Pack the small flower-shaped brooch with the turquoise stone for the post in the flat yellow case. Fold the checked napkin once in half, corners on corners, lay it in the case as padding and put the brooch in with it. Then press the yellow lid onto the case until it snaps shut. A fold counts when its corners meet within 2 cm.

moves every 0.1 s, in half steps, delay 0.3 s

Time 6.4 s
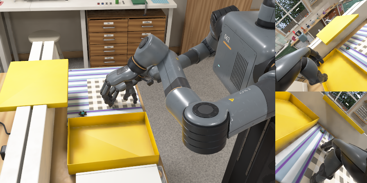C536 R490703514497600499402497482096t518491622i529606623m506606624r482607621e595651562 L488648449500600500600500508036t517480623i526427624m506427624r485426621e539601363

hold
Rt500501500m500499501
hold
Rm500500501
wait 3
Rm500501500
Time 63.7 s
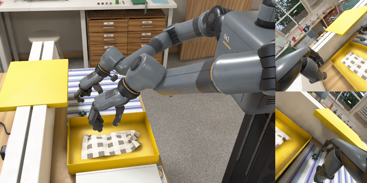C536 R456689495501600500402501482030t517515608i527578609m506544575r487540567e548638561 L483643412500600500600500501026t517475624i525432625m506431625r486432621e564557352

R471544491
R473542492
R478542496
R484542496
R490540498
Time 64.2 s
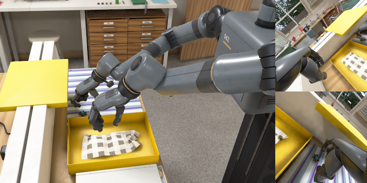C536 R450698494501600500402501482030t517515608i527578609m506544575r487540567e545642555 L483644412500600500600500501026t517475624i525432625m506431625r486432621e564557352

R494534500
R496520499
hold
hold
R502500501
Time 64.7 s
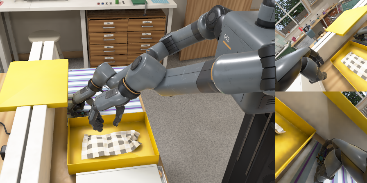C536 R447707493501600500402501482030t517515608i527578609m506544575r487540567e544646551 L483644412500600500600500501026t517475624i525432625m506431625r486432621e564557352

hold
R503504499
R503508499
R500500500
hold
R500500500i500500501
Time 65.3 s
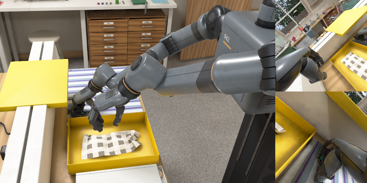C536 R447707493500600500402500482030t517515608i527578608m506544575r487540567e544646551 L483643412500600500600500501026t517475624i525432625m506431625r486432621e564557352

hold
hold
hold
Rt500502500i500498500
R501502498t500505500i500495500
